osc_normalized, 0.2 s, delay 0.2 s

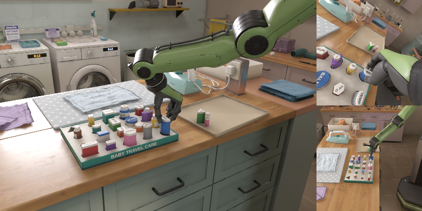R 424 -506 78, 11 -6 -99, -93 -35 -8, 17, tips 15 31 124, 24 63 125, 6 63 126, -10 43 56. Base. Camera 606 286 467, -18 -90 -39, -98 19 2

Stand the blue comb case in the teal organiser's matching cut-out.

[-0.001, -0.002, -0.017, -0.020, -0.024, 0.018, 0.97, 0.000, 0.000, 0.000, 0.000, 0.000, 0.000, 0.000, 0.000, 0.000, 0.000, 0.000, 0.000, 0.000, 0.000, 0.000]
